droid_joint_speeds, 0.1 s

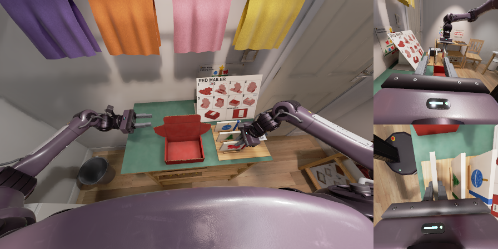R joints 24 71 -41 105 -71 -5 22, 396 -301 971, 3 31 -95, 100 -2 2, 10. L joints 37 52 -51 77 -54 61 19, 492 143 1101, 0 -100 0, -100 0 0, 40. Torso joints 888. Base. Head -5 56. Camera 127 -7 1587, 55 -5 -83, -9 -100 0

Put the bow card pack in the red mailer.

[-0.16, 0.30, 0.18, 0.56, 0.59, -0.21, 0.08, 1.00, 0.01, 0.00, 0.00, -0.01, 0.00, 0.00, 0.00, 0.63, 0.000, 0.000, 0.000, 0.00, 0.00, 0.00]
